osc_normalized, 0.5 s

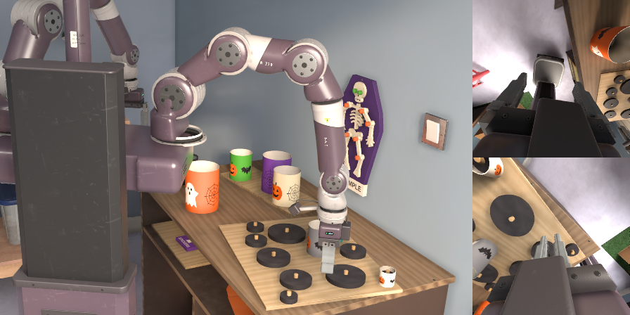R 18 -556 86, 0 -1 -100, -99 12 0, 14. L 413 22 274, 0 0 -100, 0 -100 0, 94. Base. Camera -1300 -417 807, 94 6 -33, 8 -100 3

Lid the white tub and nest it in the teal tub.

[-0.214, 0.495, -0.124, -0.003, -0.007, -0.237, 0.69, -0.002, 0.000, 0.001, 0.000, 0.000, 0.000, -1.00, 0.000, 0.000, 0.000]
